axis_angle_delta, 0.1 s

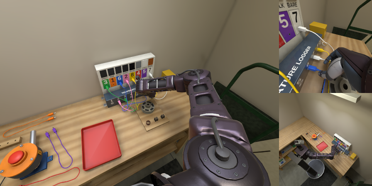R 520 -400 73, 49 -2 -87, -31 -94 -15, 14, tips 13 21 104, 13 58 105, 6 36 61, -8 34 54, -18 33 48. Base. Head -37 46. Camera 115 -24 638, 55 -43 -71, -60 -80 1

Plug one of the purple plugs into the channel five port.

position: -1.2 0.2 4.5; rotation: 0.59 0.81 -0.04 0.1; gripper: 1.3; thumb: 0.0 0.0 0.0; index: 0.0 -0.1 0.0; middle: 0.0 0.0 0.1; ring: 0.0 0.0 0.1; little: 0.1 0.0 0.0
base: 0.0 0.0 0.0
